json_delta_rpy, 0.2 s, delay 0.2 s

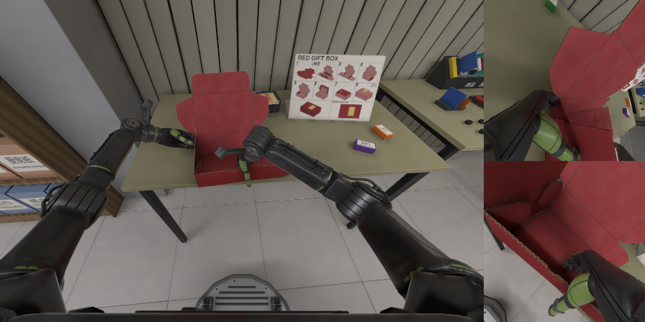R 489 -9 808, -23 -5 -97, 93 27 -24, 77, tips 14 0 126, 21 90 127, 4 93 125, -12 94 121, -27 96 107. L 616 183 862, -24 -95 -22, -80 6 60, 96, tips 14 7 123, 21 -106 124, 4 -106 125, -13 -107 122, -28 -104 102. Base. Head 0 49. Camera 99 1 1333, 66 0 -75, 0 -100 0

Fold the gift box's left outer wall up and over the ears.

{"right": {"grip": 0.61, "thumb": {"thumb_x": -0.2, "thumb_y": 5.0, "thumb_z": -0.2}, "index": {"index_x": 0.0, "index_y": -3.8, "index_z": -0.4}, "middle": {"middle_x": 0.1, "middle_y": -2.1, "middle_z": -0.3}, "ring": {"ring_x": 0.0, "ring_y": -1.9, "ring_z": 0.0}, "little": {"little_x": 0.0, "little_y": -1.6, "little_z": 0.3}}, "left": {"position": {"x": -6.7, "y": -6.6, "z": 1.7}, "rotation": {"roll": 1.7, "pitch": -1.0, "yaw": 5.7}}}
